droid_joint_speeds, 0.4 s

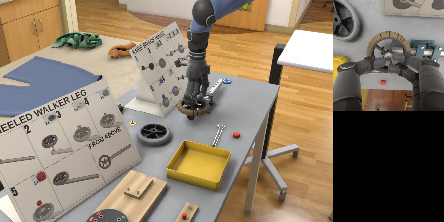R joints 127 30 -142 102 -54 25 -126, 790 -255 919, -1 0 -100, 21 -98 -1, 9, tips 0 -18 159, 15 17 161, -15 9 157. Torso joints 604. Base. Camera 116 740 1585, 55 -66 -51, -77 -64 1

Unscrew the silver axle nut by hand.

[-0.14, 0.11, 0.26, -0.03, -0.23, -0.09, 1.77, 0.92, 0.000, 0.004, -0.003, 0.000, -0.001, -0.003, 0.000, 0.007, 0.006, -0.002, 0.000, 0.000, 0.000]
